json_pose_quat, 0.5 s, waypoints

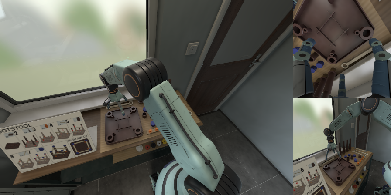R 524 252 144, -8 -3 -100, 96 26 -9, 142, tips 0 -82 147, 71 41 147, -71 41 147. Base. Camera 44 187 743, 63 -19 -75, -29 -96 0
{"arm": {"position": [0.524, 0.252, 0.144], "rotation": [0.024, -0.608, -0.793, 0.036], "gripper": 0.142, "thumb": [0.000, -0.082, 0.147], "index": [0.071, 0.041, 0.147], "middle": [-0.071, 0.041, 0.147]}, "base": [0.000, 0.000, 0.000]}

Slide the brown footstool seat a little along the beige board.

{"arm": {"position": [0.552, 0.248, 0.086], "rotation": [0.032, -0.705, -0.708, 0.037]}}
